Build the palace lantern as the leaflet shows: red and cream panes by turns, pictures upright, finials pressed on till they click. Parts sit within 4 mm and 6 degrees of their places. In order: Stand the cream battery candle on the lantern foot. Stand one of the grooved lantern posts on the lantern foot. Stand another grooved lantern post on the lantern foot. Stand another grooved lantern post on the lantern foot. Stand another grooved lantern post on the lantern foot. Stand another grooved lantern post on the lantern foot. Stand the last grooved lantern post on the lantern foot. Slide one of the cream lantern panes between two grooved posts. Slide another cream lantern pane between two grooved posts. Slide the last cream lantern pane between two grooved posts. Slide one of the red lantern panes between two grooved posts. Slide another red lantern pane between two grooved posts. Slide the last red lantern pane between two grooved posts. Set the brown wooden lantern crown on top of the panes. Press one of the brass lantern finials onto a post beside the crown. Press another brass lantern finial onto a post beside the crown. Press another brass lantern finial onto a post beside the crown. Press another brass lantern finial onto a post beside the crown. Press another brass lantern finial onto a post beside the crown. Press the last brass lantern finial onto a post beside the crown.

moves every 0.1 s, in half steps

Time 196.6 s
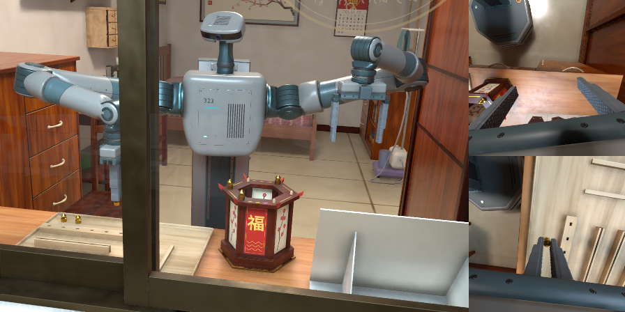C517 R419639589499600500486500401014e345557627 L593589594500600500600500505128e648544654

R660424461e623422376
R660424461e630426387
R660424461e637430398
R660424461e641434409
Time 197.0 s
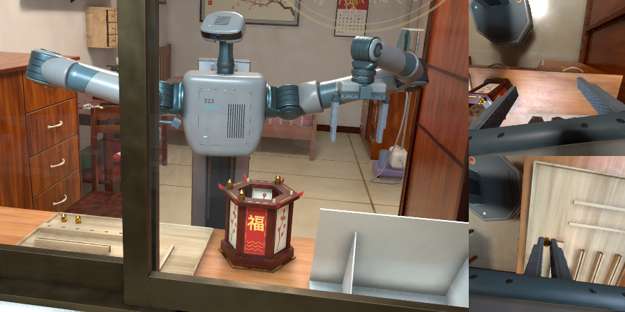C517 R443628583499600500485500401014e364544609 L593589594500600500600500505128e648544654

R660424461e644438420
R660426461e647444429
R660426461e649448439
R660424461
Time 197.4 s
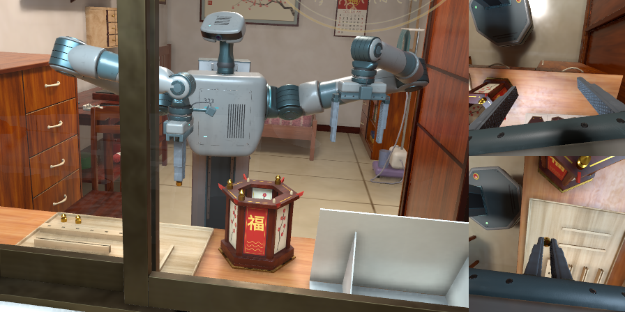C517 R468617576499600501485500401014e387535597 L593589594500600500600500505128e648544654

R660424461
R660428461
R662444460
R665462460e666490471
